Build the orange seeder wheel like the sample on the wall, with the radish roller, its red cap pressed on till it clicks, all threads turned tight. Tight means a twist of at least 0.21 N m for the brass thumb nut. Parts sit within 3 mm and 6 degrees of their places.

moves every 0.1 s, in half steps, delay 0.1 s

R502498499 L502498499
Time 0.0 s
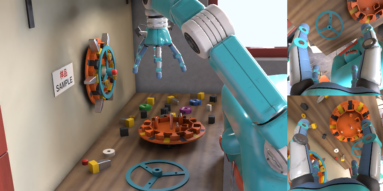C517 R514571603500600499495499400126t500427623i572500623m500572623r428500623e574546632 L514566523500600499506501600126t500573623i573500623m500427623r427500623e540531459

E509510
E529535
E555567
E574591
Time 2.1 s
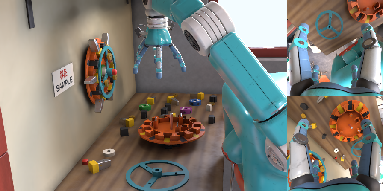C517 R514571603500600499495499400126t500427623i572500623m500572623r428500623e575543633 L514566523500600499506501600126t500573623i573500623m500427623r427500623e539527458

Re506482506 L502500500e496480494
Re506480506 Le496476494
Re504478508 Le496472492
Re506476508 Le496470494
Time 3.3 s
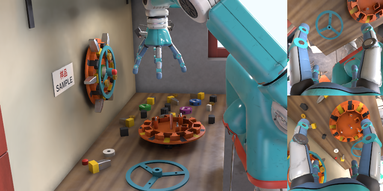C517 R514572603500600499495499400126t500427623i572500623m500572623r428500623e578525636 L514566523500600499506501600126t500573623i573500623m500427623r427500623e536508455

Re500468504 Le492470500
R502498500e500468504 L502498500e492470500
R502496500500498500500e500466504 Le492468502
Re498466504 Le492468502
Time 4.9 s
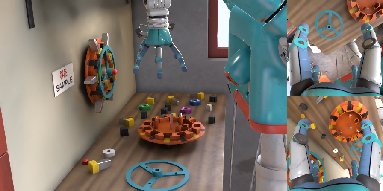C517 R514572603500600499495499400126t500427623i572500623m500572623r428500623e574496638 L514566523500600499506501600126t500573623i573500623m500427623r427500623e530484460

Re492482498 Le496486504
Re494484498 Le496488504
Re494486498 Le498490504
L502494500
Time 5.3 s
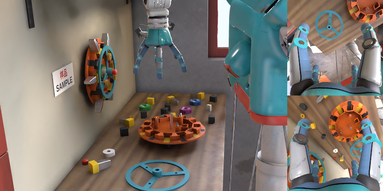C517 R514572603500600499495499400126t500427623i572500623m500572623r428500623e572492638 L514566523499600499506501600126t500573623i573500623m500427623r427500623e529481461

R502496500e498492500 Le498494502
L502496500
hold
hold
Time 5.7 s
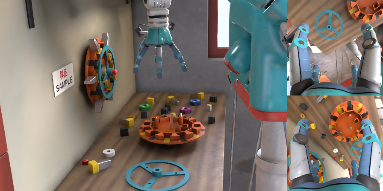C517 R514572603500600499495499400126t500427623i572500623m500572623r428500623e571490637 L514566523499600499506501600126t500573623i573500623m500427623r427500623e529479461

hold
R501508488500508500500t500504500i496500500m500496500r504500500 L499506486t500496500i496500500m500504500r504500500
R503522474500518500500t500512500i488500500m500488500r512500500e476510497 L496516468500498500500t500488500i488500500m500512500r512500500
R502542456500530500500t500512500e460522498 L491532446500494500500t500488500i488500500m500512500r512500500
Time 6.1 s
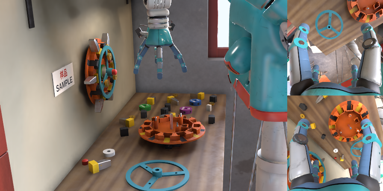C517 R514573602500600499493499400126t500428623i571500623m500571623r429500623e570490637 L514567522499600499506501600126t500572623i572500623m500428623r428500623e528480461

R501556444500540500500t500510499i490500499m500490499r510500499e446528493 L488544430500494500500t500490500i489500500m500511500r511500500
R503566436500548500500t500506499i490500499m500490499r510500499e433534483 L486552419500494500500t500494500i489500500m500511500r511500500
R502572430500552500500t500505500i489500500m500489500r511500500e422530472 L486556413500492500500t500495500i489500500m500511500r511500500
R502574428500554500500t500505500i488500500m500488500r512500500 L485556411500492500500t500495500i489500500m500511500r511500500
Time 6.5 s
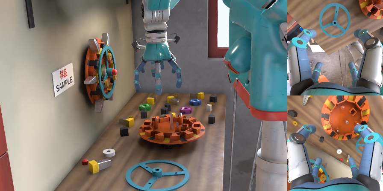C517 R514585591500600499465500406101t500442623i557500623m500557623r443500623e559495635 L511576508500600499502501600101t500558624i557500624m500443624r443500624e525480453

R502572430500554500500t500506500i488500500m500488500r512500500 L485556411500492500500t500494500i489500500m500511500r511500500
R503568436500552500500t500507500i489500500m500489500r511500500 L486556413500492500500t500493500i489500500m500511500r511500500
R503560444500546502500t500508500i495500500m500495500r505500500 L486556413500494500500t500492500i495500500m500504500r505500500
R504544458500534502500t500509500i496500500m500496500r504500500 L486556413500494500500t500491500i496500500m500504500r504500500
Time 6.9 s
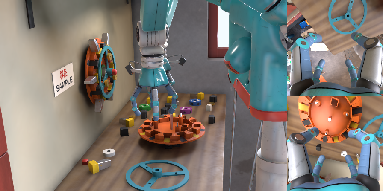C517 R514601576501600500432500427080t500450623i543500623m500543623r457500623e541502625 L507589489500600500495500600081t500551624i543500624m500457624r457500624e521482443

R503526472500522500500t500509500 L488556413500492500500t500491500
R501510486500512500500t500504499i489500498m500489498r511500498 L488556413500492500500t500499500i492500499m500508499r508500499e477542435
R502502496t500502500i499500500m500499500r501500500 L488556413500494500500t500492498i482500496m500518496r518500496e475558409
Rt500501500 L486554417500494500500t500498500i501500500m500499500r499500500e481566403
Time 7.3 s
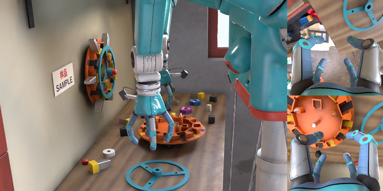C517 R514608569500600500420500441063t500459623i536500622m500536622r464500622e534507619 L504604468500600500489500599065t500542624i537500623m500463623r463500623e515493427

L488548426500494500500i506500501m500494501r494500501e491564406
R502496500 L491534444500494502500e498554424
L494522462m500496500e501540450
L497508482e503520472
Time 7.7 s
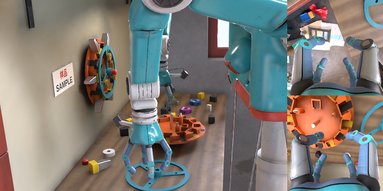C517 R514608569500600500420500441065t500460623i539500623m500539623r461500623e534507619 L501613454500600500485500599064t500539623i538500623m500462623r462500623e514502413

Le501508490
L500496502
hold
hold
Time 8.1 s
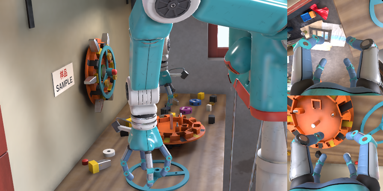C517 R514608569500600500420500440065t500460623i539500623m500539623r461500623e534507619 L501615452500600500485500599065t500539624i539500623m500461623r461500623e515505409

hold
L502496500
hold
L502496500
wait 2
B498500497
B492500490
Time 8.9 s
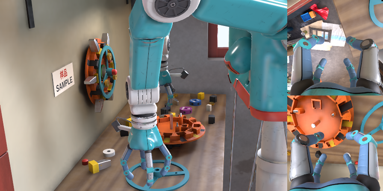C517 R514608569500600500420500440065t500460623i539500623m500539623r461500623e534507619 L501614452500600500485500599065t500539624i539500623m500461623r461500623e515505409

B484500477
R508496502 L508494502500500500500 B475500465
B467500454
R506496501 L504496502 B460499442
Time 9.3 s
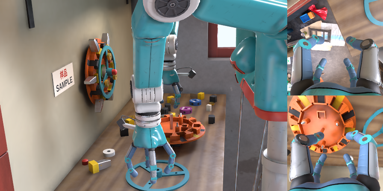C517 R524608572500600500417500445065t500460623i539500623m500539623r461500623e546507621 L505614456500600500490500600065t500539624i539500623m500461623r461500623e517505412

B454499431
L500498500 B449499419
R504498499500502500500 B446498409
R502498500 B443498401
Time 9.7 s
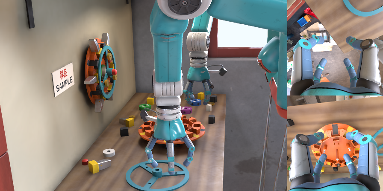C517 R554608578500600500410500457065t500460623i539500623m500539623r461500623e583507624 L518614466500600500505500600065t500539624i539500623m500461623r461500623e523505421

R501498502 L501498502 B442497396
B443496395
B445495397
B448494401
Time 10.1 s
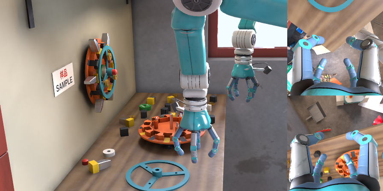C517 R601608581500600500402500481065t500460623i539500623m500539623r461500623e646507617 L539614481500600500529500596065t500539624i539500623m500461623r461500623e534505437

B453492406
B459491413
R497498500 B466490422
B475489432
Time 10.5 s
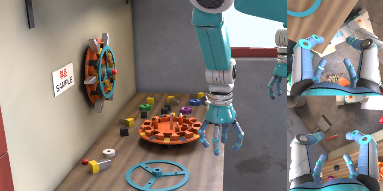C517 R632608576500600500400500497065t500460623i539500623m500539623r461500623e676507607 L554614488500600500544500590065t500539624i539500623m500461623r461500623e541505444

B483488443
L497500500 B491487455
hold
R499498501 L499498499
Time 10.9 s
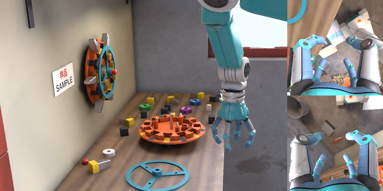C517 R649608573500600500400500508065t500460623i539500623m500539623r461500623e696507599 L562614493500600500553500585065t500539624i539500623m500461623r461500623e544505451

R496498501500498500500
R496496496e493496499
Re492496497 L503496494
hold
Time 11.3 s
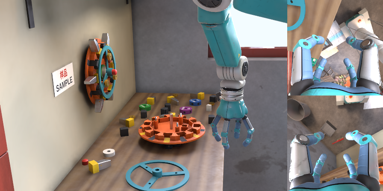C517 R651608574500600500400500510065t500460623i539500623m500539623r461500623e699507598 L562614497500600500556500583065t500539624i539500623m500461623r461500623e544505455

R501500501
hold
L501496499
hold
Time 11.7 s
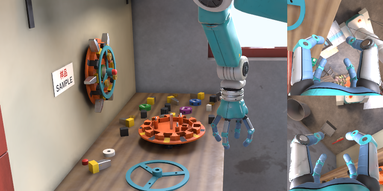C517 R651608574500600500400500510065t500460623i539500623m500539623r461500623e699506597 L562614496500600500556500583065t500539624i539500623m500461623r461500623e544505455

L501498499 B502500496
B507500486
B516500469
L502498504 B524499457
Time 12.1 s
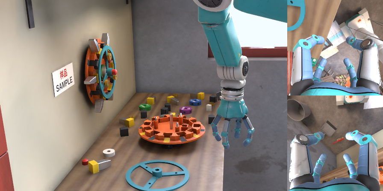C517 R652608574500600500401500512065t500460623i539500623m500539623r461500623e701506597 L562614498500600500557500582065t500539624i539500623m500461623r461500623e543505458

B530498452
B534498446
R501496498 B536496445
B535494449
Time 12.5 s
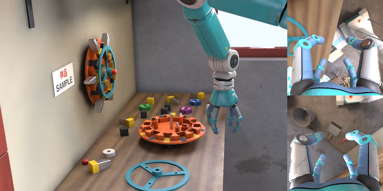C517 R664608584500600500405500530065t500460623i539500623m500539623r461500623e716506598 L561614527500600500571500570065t500539624i539500623m500461623r461500623e534505490

B533492456
B529491466
B523489478
B516487492
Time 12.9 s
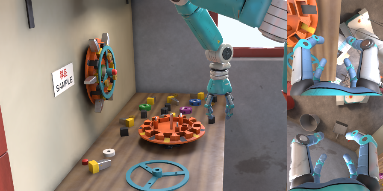C517 R677608594500600500413500550065t500460623i539500623m500539623r461500623e732506596 L565614559500600500585500553065t500539624i539500623m500461623r461500623e531505532

R499498496 L500496494 B508486508
B503485521
R498494493 B505486524
B510487530
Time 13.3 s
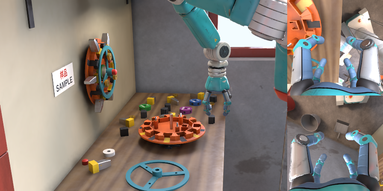C517 R676609597500600500413500550065t500460623i539500623m500539623r461500623e730507599 L564614563500600500585500553065t500539624i539500623m500461623r461500623e530505533

B515488548
R498500506 B519489568
R496498500 B523491583
L497498497 B526494592
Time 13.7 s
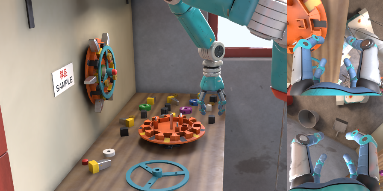C517 R668608605500600500411500545065t500460623i539500623m500539623r461500623e721506610 L558614564500600500581500558065t500539624i539500623m500461623r461500623e526505532

B530497599
R497498501 B532500604
R496498500500498500500 B534503604
B535506597
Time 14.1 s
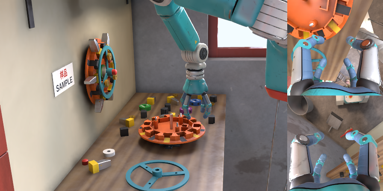C517 R635608620500600500402500520065t500460623i539500623m500539623r461500623e680507642 L539614553500600500564500577065t500539624i539500623m500461623r461500623e515505510

B535509585
B535512570
B533514552
R502498499 B530516538
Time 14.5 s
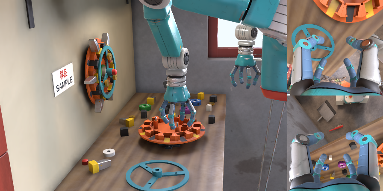C517 R600608626500600500400500494065t500460623i539500623m500539623r461500623e644507657 L525614536500600500542500591065t500539624i539500623m500461623r461500623e513505492

R504498499500502500500 B525518530
B520519521
B514521510
L502496499 B508522499
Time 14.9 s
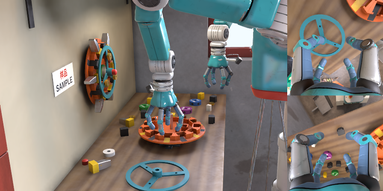C517 R575609628500600500402500479065t500460623i539500623m500539623r461500623e613507665 L515614526500600500527500596065t500539624i539500623m500461623r461500623e510505481

R506496499 B502523488
B503524492
L504496500 B510523513
R495498498 B521524526
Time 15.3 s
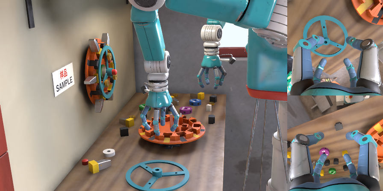C517 R567608628500600500403500474065t500460623i539500623m500539623r461500623e599507667 L512614524500600500523500597065t500539624i539500623m500461623r461500623e508505477

B529523534
L496500501 B533523540
R503498501 L504496501 B533524538
B529526528
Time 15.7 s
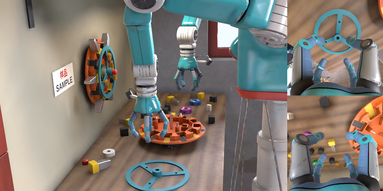C517 R541608624500600500408500460065t500460623i539500623m500539623r461500623e572507668 L502614513500600500508500600065t500539624i539500623m500461623r461500623e506505468

B521527514
B510528497
R511494502
L511492504
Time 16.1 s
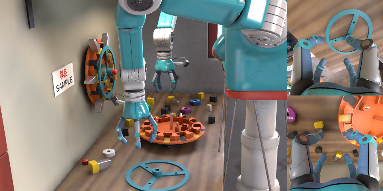C517 R522609620501600500413501452065t500460623i539500623m500539623r461500623e549507667 L494615506501600500498500600065t500539624i539500623m500461623r461500623e503505462

L506496501 B499500499
L499498504500500500500 B495501495
B489502488
hold
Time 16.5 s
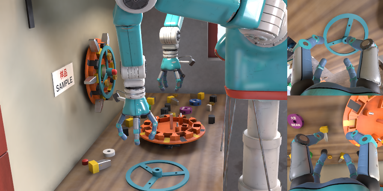C517 R529608623500600500410500456065t500460623i539500623m500539623r461500623e556506669 L494614511500600500503500600065t500539624i539500623m500461623r461500623e500505465

B493501491
hold
R506496501 B497500498
hold
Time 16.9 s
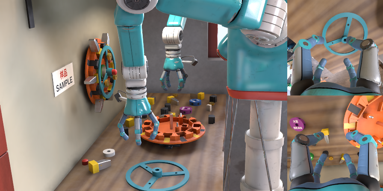C517 R531608623500600500410500456065t500460623i539500623m500539623r461500623e558506669 L496614511500600501504499600065t500539624i539500623m500461623r461500623e501505465

hold
hold
hold
L500498500
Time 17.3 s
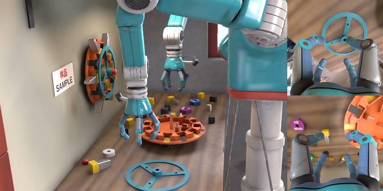C517 R531608623500600500410500457065t500460623i539500623m500539623r461500623e560507669 L496614511500600501504499600065t500539624i539500623m500461623r461500623e501505466

B500500500
hold
hold
hold
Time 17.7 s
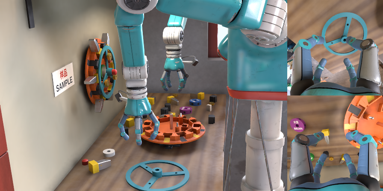C517 R531608623500600500410500457065t500460623i539500623m500539623r461500623e560507669 L496614511500600501504499600065t500539624i539500623m500461623r461500623e501505466

hold
R500498502t500499500i502500500m500502500r498500500 L500498500500498500500
R497500513 L493500504500488500500t500501500i502500500m500499500r498500500e497514497
R493502531 L482504509500476500500e495526489
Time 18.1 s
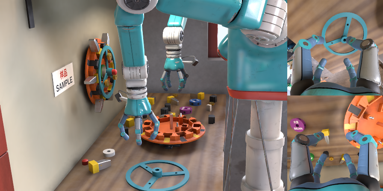C517 R531608624500600500410500457065t500460623i539500623m500539623r461500623e560507669 L496614511500600501504499600065t500539624i539500623m500461623r461500623e501505465

R485512555500498502500 L465514517500456500500e492532500
R477522576500496502500 L450522525498440500500m500499500
R473528589501496504500 L444528530498430500500
R472530595501496504500 L439530529500426500500
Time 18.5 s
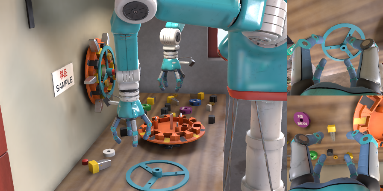C517 R528611634499600500411500455067t500460623i540500623m500540623r460500623e564508673 L488618514500600500473500596067t500540624i541500623m500460623r459500623e500512467

R473528597501496504500 L439530527500424500500
R473528597502496501500 L439530529500424500500
R470530596502494501500e507530511 L439532529498426500500
R470530596501494504500e502534508 L439530529500426500500
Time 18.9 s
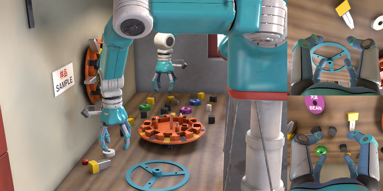C517 R521618656498600501412498453067t500460623i540500623m500540623r460500623e569514678 L475625521501600500426500567067t500540624i541500623m500460623r459500623e497522474

R470530596501496504500e501536506 L441528529500428502500
R473530597503496503500 L449526525499436502500
R470528596503496503500 L463522517498454500500
R470528596501496504500 L478518510500472500500
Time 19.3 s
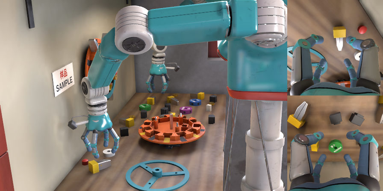C517 R515625677496600501413497450067t500460623i540500623m500540623r460500623e570522679 L462632527501600500402501520067t500540624i541500623m500460623r459500623e498533484

R473528591500494502500 L491510504500486502500
R477524582502496501500 L498500500
R483520558502498501500
R490516535502498501500
